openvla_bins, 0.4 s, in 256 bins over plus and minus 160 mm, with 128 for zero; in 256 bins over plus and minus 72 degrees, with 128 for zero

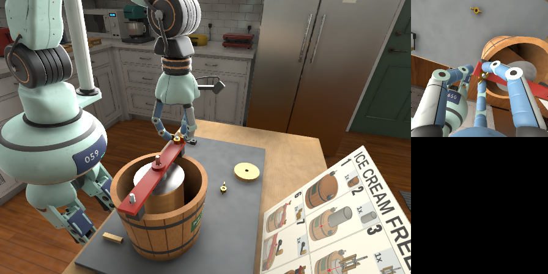R -63 -9 522, -3 85 53, -41 47 -78, 29, tips 0 -21 147, 20 2 145, -19 17 147. Base. Camera 499, 2 -85 -53

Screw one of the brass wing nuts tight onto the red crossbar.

128 128 128 128 128 127 47 128 126 128 130 133 128 128 127 127 128 128 128
